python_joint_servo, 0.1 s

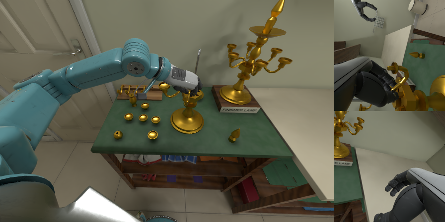R joints 126 76 -83 127 80 -95 75, 455 -332 295, 5 12 -99, 91 -41 0, 52, tips 15 13 124, 24 80 125, 6 80 125. L joints 81 53 -61 123 68 -52 -19, 534 115 213, 58 -7 -81, -15 97 -20, 3, tips 15 -38 124, 24 -54 125, 6 -56 125. Torso joints 234. Base. Camera 171 34 489, 63 30 -72, 43 -90 0
right.servo_j([2.200, 1.322, -1.450, 2.221, 1.391, -1.657, 1.311])
right.gripper.move(0.052)
right.move_thumb(0.015, 0.013, 0.124)
right.move_index(0.024, 0.080, 0.125)
right.move_middle(0.006, 0.080, 0.125)
left.servo_j([1.420, 0.922, -1.062, 2.139, 1.192, -0.907, -0.339])
left.gripper.move(0.003)
left.move_thumb(0.015, -0.038, 0.124)
left.move_index(0.024, -0.054, 0.125)
left.move_middle(0.006, -0.056, 0.125)
torso.move(0.234)
base.move(0.000, 0.000, 0.000)

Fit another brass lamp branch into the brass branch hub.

right.move_index(0.024, 0.081, 0.125)
left.servo_j([1.433, 0.910, -1.080, 2.154, 1.163, -0.937, -0.361])
left.gripper.move(0.000)
left.move_thumb(0.016, -0.050, 0.120)
left.move_index(0.023, -0.048, 0.122)
left.move_middle(0.006, -0.050, 0.123)
